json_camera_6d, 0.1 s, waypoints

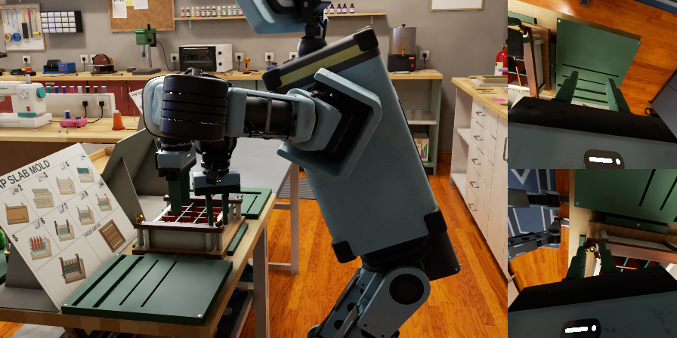R -89 126 1348, 3 97 26, -98 8 -18, 25. L -156 73 1162, 3 96 26, -19 26 -95, 50. Base. Camera 555, -2 -96 -26
{"right": {"position": [-0.089, 0.126, 1.348], "rotation": [0.196, 0.250, -0.948, -0.980, 0.075, -0.183], "gripper": 0.025}, "left": {"position": [-0.156, 0.073, 1.162], "rotation": [0.982, 0.023, -0.189, -0.188, 0.263, -0.946], "gripper": 0.050}, "base": [0.000, 0.000, 0.000]}

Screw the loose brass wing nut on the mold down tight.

{"right": {"position": [-0.088, 0.126, 1.348], "rotation": [0.194, 0.250, -0.949, -0.981, 0.074, -0.181], "gripper": 0.027}, "left": {"position": [-0.156, 0.073, 1.162], "rotation": [0.982, 0.024, -0.187, -0.187, 0.256, -0.948], "gripper": 0.050}, "base": [-0.001, 0.000, 0.000]}
